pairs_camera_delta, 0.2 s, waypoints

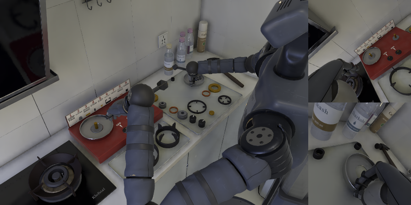R 230 -114 1603, 3 72 69, 31 -66 68, 0, tips 15 42 124, 23 53 125, 6 53 125, -10 40 59, -21 40 54. L -91 72 906, 2 74 68, 69 48 -54, 96, tips 15 12 123, 21 -106 124, 4 -106 125, -13 -107 122, -28 -104 102. Base. Camera 1026, -3 -74 -67

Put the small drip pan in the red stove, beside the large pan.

R: position x=-1 y=-5 z=-7 rotation rx=+6.2 ry=+1.1 rz=-1.4 grip=+1 thumb thumb_x=+9 thumb_y=+49 thumb_z=-36 index index_x=-5 index_y=-25 index_z=-14 middle middle_x=-3 middle_y=-25 middle_z=-17 ring ring_x=+0 ring_y=+1 ring_z=-1 little little_x=+0 little_y=+1 little_z=-2 | L: position x=+0 y=+0 z=+0 | base forward=+0 left=+0 turn_left=+0.0
